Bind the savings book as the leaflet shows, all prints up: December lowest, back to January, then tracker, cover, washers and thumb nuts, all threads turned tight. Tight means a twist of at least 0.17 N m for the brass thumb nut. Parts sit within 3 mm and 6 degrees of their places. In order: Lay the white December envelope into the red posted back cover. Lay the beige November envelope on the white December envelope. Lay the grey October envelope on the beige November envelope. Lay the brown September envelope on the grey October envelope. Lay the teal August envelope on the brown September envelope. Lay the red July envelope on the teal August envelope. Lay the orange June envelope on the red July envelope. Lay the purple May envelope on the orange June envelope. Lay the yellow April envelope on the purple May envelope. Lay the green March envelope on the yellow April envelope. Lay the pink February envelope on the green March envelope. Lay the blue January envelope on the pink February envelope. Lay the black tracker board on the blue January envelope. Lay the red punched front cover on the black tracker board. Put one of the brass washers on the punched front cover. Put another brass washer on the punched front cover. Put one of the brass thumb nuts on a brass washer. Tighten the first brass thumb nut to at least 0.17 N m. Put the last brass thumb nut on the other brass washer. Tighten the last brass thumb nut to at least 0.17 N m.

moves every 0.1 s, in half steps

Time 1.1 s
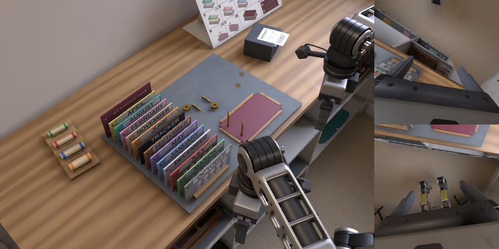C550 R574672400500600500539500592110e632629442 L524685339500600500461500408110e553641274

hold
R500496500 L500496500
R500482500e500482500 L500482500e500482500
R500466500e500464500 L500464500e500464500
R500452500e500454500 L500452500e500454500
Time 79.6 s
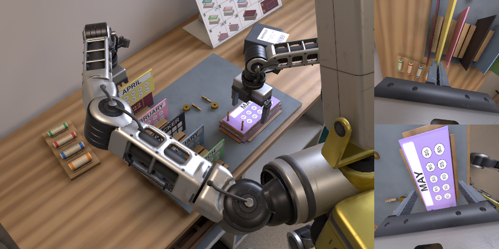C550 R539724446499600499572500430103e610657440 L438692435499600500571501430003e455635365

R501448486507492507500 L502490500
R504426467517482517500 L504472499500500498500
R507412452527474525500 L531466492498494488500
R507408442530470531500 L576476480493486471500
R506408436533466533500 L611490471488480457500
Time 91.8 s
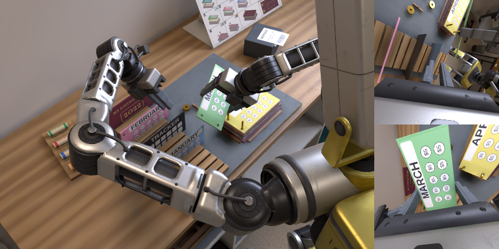C550 R512697434451582531580556479085e607646439 L475689423549587494574454452015e448639353

R565530535467532467500 L398532511513526557500e508482511
R568530536467532467500 L398532511512526555500e505488507
R570532536465534468500 L401528513512526555500e504488501
R569530532465534468500 L415538512511522547500e502494498
R565526531467532467500 L441554509508516533500
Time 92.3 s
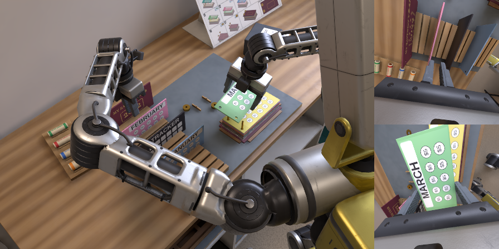C550 R531705443485598511579518441085e611647440 L450698426505600498573495432015e450636355

R553528525474526472500 L466568504505510517500
R538536517482518479500 L486572501
R522538510490512488500 L498564500500500502500
R509536504 L502552500
R502526502 L500534500
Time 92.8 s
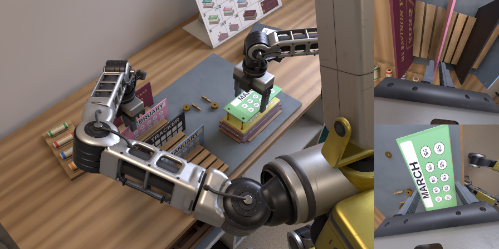C550 R538714446499600499572500430085e610652440 L448714426500600499572500430015e449642356

R500514500500500500500 L500514500
hold
hold
hold
L500500500500500500485
hold
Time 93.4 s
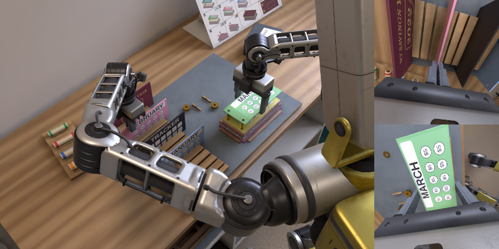C550 R538715446499600499572500430085e610653440 L448715426499600499572500430003e449643356

hold
hold
L500490500
R498500502 L500470500
R498504502 L500438500502500500500
R500510500 L500406500
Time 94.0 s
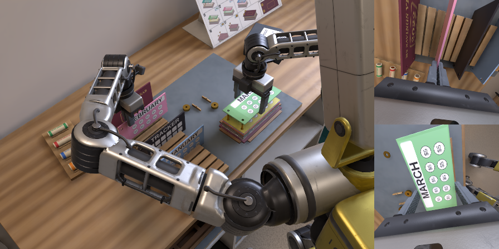C550 R538715446499600499572500430085e610653440 L448709426499600500572500430003e449641355

R502520500 L500402500
R502532500 L500424500
R500534500 L500456500
R498524500 L500482500e504486501
R500514500
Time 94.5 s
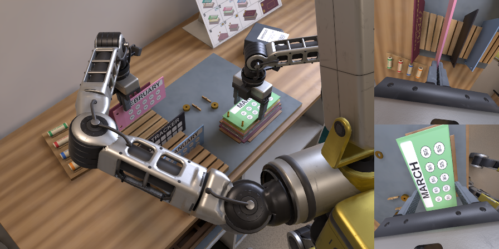C550 R538722446499600499572500430085e610656440 L448692426500600500572500430003e450634354

hold
hold
hold
R500500500500500500518
hold
hold
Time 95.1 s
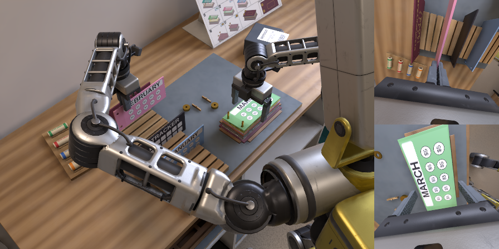C550 R538723446499600499572500430103e610657440 L448692426500600500572500430003e450634354

hold
R500490500
R500472498
R501450486507492507500e519464503 L500492500e500498500
R504430467517482517500 L502478500
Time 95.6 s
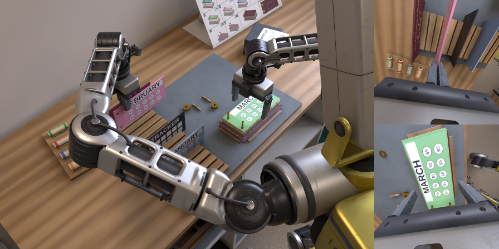C550 R538717445497600501573503432103e611653440 L448691426500600500572500430003e450634354

R507416450527474525500 L524470498498496490500
R509412439532468531500 L562472493493488473500
R506414436533466533500 L592486489490480457500
R502414435533466533500 L612502487486476450500
R476426446532468531500 L620512488486474446500
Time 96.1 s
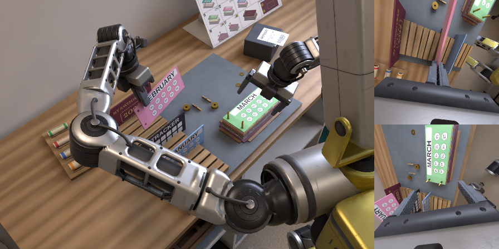C550 R540694429466591525583541462103e626641440 L466687424527596495577475441003e450635354

R433448466530468529500 L620514488485472444500e490528492
R397472485528470527500 L614512489487472443500e490526488
R382490500523476524500 L608510490488474447500
R392506508517482517500 L588506494490480457500
R413520514510488510500 L560504497494486471500
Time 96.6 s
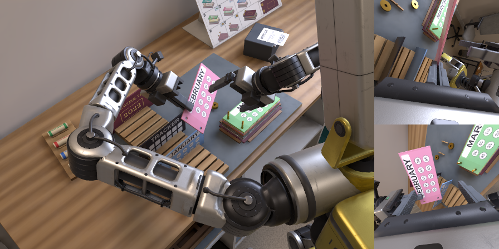C550 R515687426440573533576565494103e613642439 L495689421569573496566435463003e447643352

R440530517505494507500 L532502498497492482500
R461532518 L512500498
R478526512 L504500499
R491512506
hold
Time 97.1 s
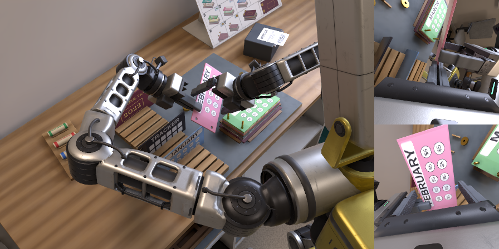C550 R505693429437570533574567498103e606647439 L499689420574567497562429467003e447644351

hold
R500500500502500500460
R502500500502500500460
R502500500500500500460
hold
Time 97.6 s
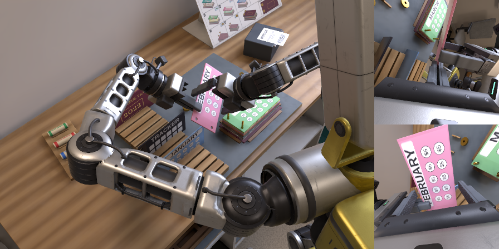C550 R505693429437570534574567498092e606647439 L499689420574567497562429467003e447644351

hold
R500500500500500498490
R500500500500500498490
R500500500500500500490
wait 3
L500500500500500500512
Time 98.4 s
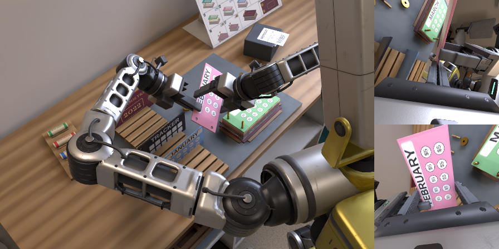C550 R505693429437570533574567498085e606647439 L499689420574567497562429467003e447644351

hold
hold
hold
L492492500
L478480500
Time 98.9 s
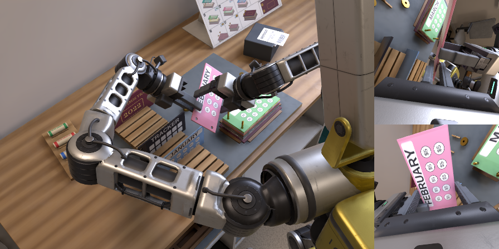C550 R506693429437570533574567498085e606647439 L498689420574567497562429467015e447644351

R505502503498502498500 L462478493504504509500
R512506508495506493500 L453488476507512525500
R528512517487514486500 L452504460510520541500
R544520526478524478500 L456522451511524549500
R557528532471530473500 L462530448512526553500
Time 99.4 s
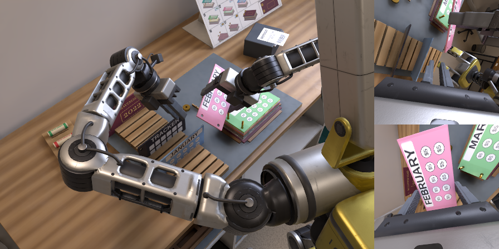C550 R511695433448579532579558484085e608646439 L487688413553584494573450453015e446640345

R564530535467532467500e513492502 L464532448512526555500
R568530536467534465500e513494502 L464530450512526555500
R568528536467534465500e506498501 L465528452512526553500
R565528535467534467500 L470536461510522543500
R563526531468534469500 L479554473507514529500
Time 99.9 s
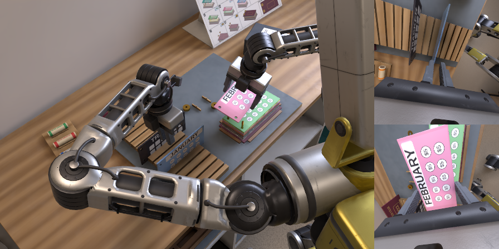C550 R531704443486598512579518442085e610646440 L477698399505600499573496431015e444639335

R553530525472528473500 L489568484503508518500e497512494
R538536519482520481500 L495570495e496512503
R520538510490512488500 L500562500e498516509
R509536504 L500552500e500510510
R502526502 L500534500e499508504
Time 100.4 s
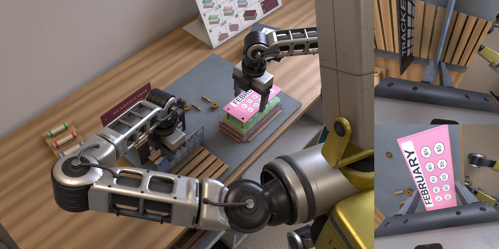C550 R538713446500600500572500430085e610651440 L476715398499600499571500430015e444642336

R500510502 L500512500e498504498
R500502500
hold
hold
L500500500500500500485
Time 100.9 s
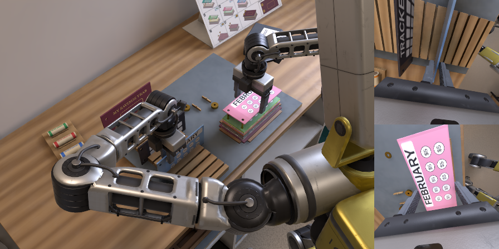C550 R538714446500600500572500430085e610651440 L476716398500600500571500430015e444643336

hold
hold
hold
R500500500 L500492500
R502504500 L500480500500498500500
R502508500 L500462500
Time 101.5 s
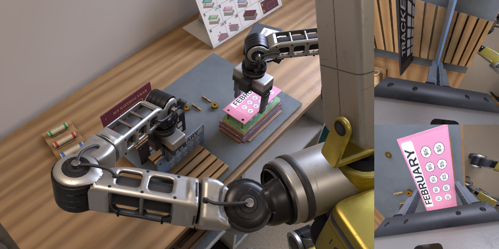C550 R538714446500600500572500430085e610651440 L476715398499600500571500430003e444643336

R500512500 L500440500
R500518500 L500438500
R500528500 L500452500
R500530500 L500472500
R500524500
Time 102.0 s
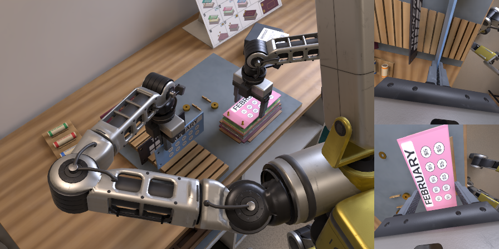C550 R538720446500600500572500430085e609654440 L476701398500600500572500430003e444640334

R498514500
hold
R500500500
L500500500
hold
R500500500500500500518
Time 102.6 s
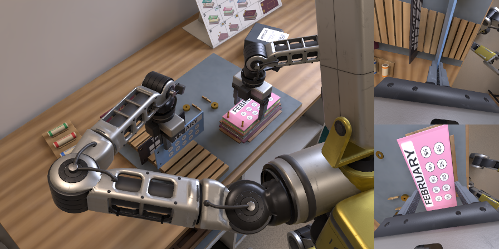C550 R538722446500600500572500430085e609655440 L476701398499600500572500430003e444640334

hold
hold
hold
R500490500
R502472498
R503450485507492507500 L503498504499498496500
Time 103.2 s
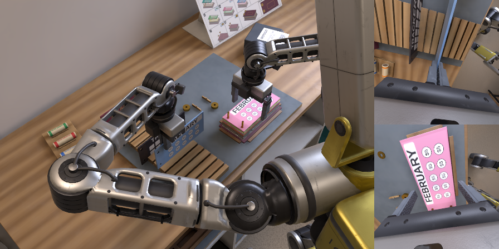C550 R538719446500600500572500430103e610654440 L476701398499600500572500430003e444640334

R504430467517482517500 L510496508498496490500
R507418450525474526500 L519492517496492480500
R507416442530468531500 L532486529494486469500
R507418438533466533500 L542482539490480457500e506494533
R502418436533466533500 L547480546489476451500
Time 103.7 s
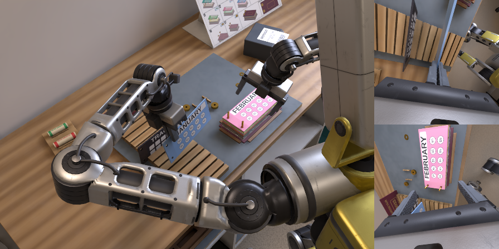C550 R540698433474594521582533454103e624643440 L483698404523597495576479439003e445639339

R478430445532466531500 L550476550488474449500
R435448465530468529500 L550476550488476447500
R397470485528470527500 L548476548488476449500
R382490500522476522500 L543478545489478453500
R392508508517482517500e428516497 L533480536491482463500
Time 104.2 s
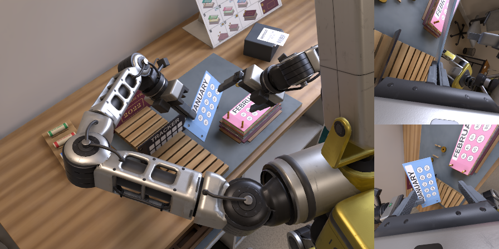C550 R521686425444576533578562490103e616641440 L496692417565576495568438461003e446643349

R415520514510488512500 L523486524496488476500
R440528515505494507500 L513492514498492488500
R460532516 L505496505499498494500
R476526513 L500500500500500498500
hold
